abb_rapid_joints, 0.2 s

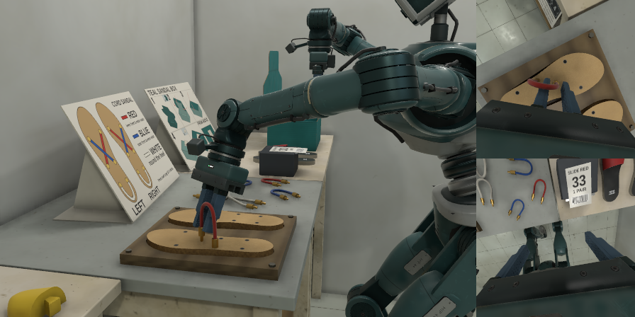R joints 121 48 -89 124 -59 98 -101, 315 -159 260, 0 0 -100, 0 -100 0, 110. L joints 107 66 -119 102 -109 74 -91, 490 421 64, 24 28 -93, 75 -66 -1, 23. Torso joints 348. Base. Camera 251 1234 375, 20 -96 -21, -98 -21 0
T_ROB_R: MoveAbsJ [121.3,48.0,-89.2,124.5,-58.9,97.5,-101.3], vmax, fine, tool0;
T_ROB_R: g_MoveTo 110.0;
T_ROB_L: MoveAbsJ [106.6,66.4,-119.3,102.2,-109.0,73.7,-91.2], vmax, fine, tool0;
T_ROB_L: g_MoveTo 23.0;
Set_torso [347.7];
Set_base [0.0,0.0,0.0];

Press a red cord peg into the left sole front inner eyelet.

T_ROB_L: MoveAbsJ [106.0,66.3,-119.4,101.2,-109.8,72.7,-91.5], vmax, fine, tool0;
Set_base [0.0,0.2,0.0];
